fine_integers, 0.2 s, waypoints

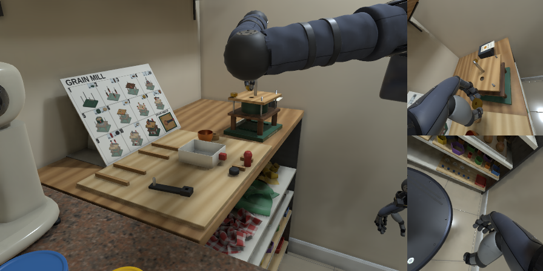R 96 -290 488, -37 0 -93, 93 0 -37, 60, tips 15 9 125, 21 84 126, 4 85 125, -12 85 122, -28 87 109. L 491 192 1118, 1 0 -100, -78 63 -1, 19, tips 15 -30 124, 24 -63 125, 7 -65 125, -10 -43 56, -22 -42 51. Camera -155 956 1308, 71 -61 -35, -65 -76 -1
9584,-29030,48773,-20139,-20110,3866,6033,1505,924,12451,2097,8438,12565,406,8474,12541,-1244,8489,12169,-2753,8668,10941,49115,19245,111810,-13486,28307,-113,1926,1541,-2968,12381,2397,-6263,12478,668,-6525,12480,-1014,-4343,5581,-2196,-4174,5108

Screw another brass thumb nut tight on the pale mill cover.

9585,-29027,48764,-20137,-20106,3862,6013,1515,898,12452,2097,8372,12559,404,8418,12538,-1247,8536,12170,-2747,8655,10943,49352,14301,112899,-13476,28319,-134,441,1637,-4312,11919,2289,-5661,12270,642,-5720,12179,-1026,-4372,5560,-2131,-4098,5172
